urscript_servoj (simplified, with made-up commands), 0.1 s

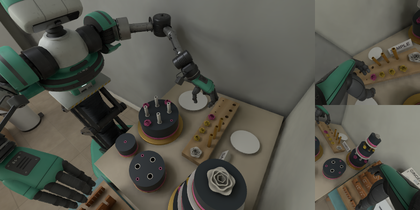R joints 57 60 -19 108 74 -90 6, 519 -294 314, 1 0 -100, 91 41 1, 96, tips 15 -12 123, 21 106 124, 4 106 125, -13 107 122, -28 104 102. L joints 93 55 -90 99 53 -69 67, 601 252 155, -2 -1 -100, -96 -27 2, 47, tips 15 -16 125, 24 -78 125, 6 -78 125, -10 -40 66, -21 -39 60. Torso joints 222. Base. Camera 796 -237 678, -49 50 -71, 78 62 -11
right: servoj([1.0001, 1.0455, -0.3389, 1.8918, 1.2924, -1.5623, 0.1080])
right: rq_move(0)
right: set_thumb([0.015, -0.012, 0.123])
right: set_index([0.021, 0.106, 0.124])
right: set_middle([0.004, 0.106, 0.125])
right: set_ring([-0.013, 0.107, 0.122])
right: set_little([-0.028, 0.104, 0.102])
left: servoj([1.6191, 0.9633, -1.5751, 1.7246, 0.9255, -1.2011, 1.1731])
left: rq_move(129)
left: set_thumb([0.015, -0.016, 0.125])
left: set_index([0.024, -0.078, 0.125])
left: set_middle([0.006, -0.078, 0.125])
left: set_ring([-0.010, -0.040, 0.066])
left: set_little([-0.021, -0.039, 0.060])
set_torso([0.222])
set_base([0.000, 0.000, 0.0000])

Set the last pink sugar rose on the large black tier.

right: servoj([0.9978, 1.0463, -0.3387, 1.8924, 1.2927, -1.5612, 0.1079])
left: servoj([1.5601, 0.9133, -1.5974, 1.5389, 0.9109, -1.0622, 1.1042])
left: rq_move(128)
left: set_thumb([0.015, -0.015, 0.125])
left: set_index([0.024, -0.078, 0.126])
left: set_middle([0.006, -0.077, 0.125])
set_base([0.000, 0.000, -0.0002])
